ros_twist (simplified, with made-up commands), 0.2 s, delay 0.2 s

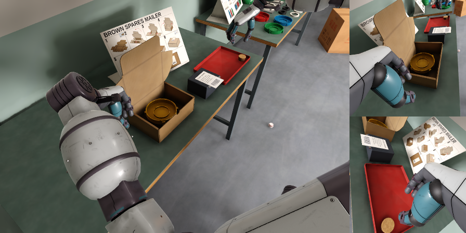R 631 -532 918, 0 0 -100, 68 74 0, 50, tips 21 22 153, 30 93 155, 6 93 154. L 673 256 965, -22 -16 -96, -59 81 0, 32, tips 21 -32 153, 30 -84 155, 6 -84 155. Base. Camera 228 577 1540, 41 -54 -74, -80 -60 0

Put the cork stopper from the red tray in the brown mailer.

right_twist: {linear: {x: -0.047, y: -0.056, z: -0.102}, angular: {x: 0.00, y: 0.00, z: 0.00}}
right_gripper: {position: 0.050}
right_thumb: {thumb_x: 0.000, thumb_y: 0.000, thumb_z: 0.000}
right_index: {index_x: 0.000, index_y: 0.000, index_z: 0.000}
right_middle: {middle_x: 0.000, middle_y: 0.000, middle_z: 0.000}
left_twist: {linear: {x: 0.000, y: 0.000, z: 0.000}, angular: {x: 0.00, y: 0.00, z: 0.00}}
left_gripper: {position: 0.032}
left_thumb: {thumb_x: 0.000, thumb_y: 0.000, thumb_z: 0.000}
left_index: {index_x: 0.000, index_y: 0.000, index_z: 0.000}
left_middle: {middle_x: 0.000, middle_y: 0.000, middle_z: 0.000}
cmd_vel: {linear: {x: 0.000, y: 0.000}, angular: {z: 0.00}}
